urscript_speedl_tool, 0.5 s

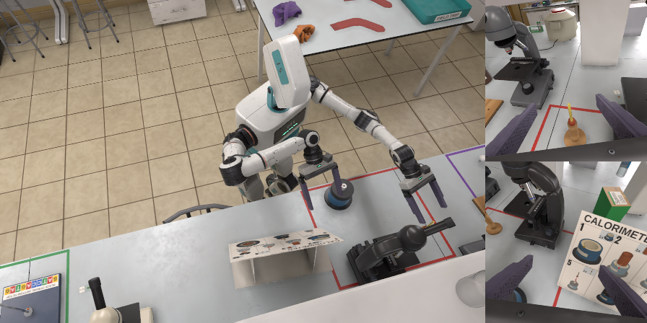R 289 1174 552, 29 75 -59, -90 1 -43, 122. L 710 1225 514, 46 53 -71, -84 0 -54, 110. Base. Camera 1449, -2 85 53, 100 3 0

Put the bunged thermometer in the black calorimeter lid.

speedl(in_tool([0.090, 0.109, -0.015, 0.37, 0.17, -0.40]), a=5) # right
rq_move(11) # right
speedl(in_tool([0.001, 0.001, 0.001, 0.00, 0.00, 0.00]), a=5) # left
rq_move(36) # left
set_base([0.000, 0.000, 0.000])
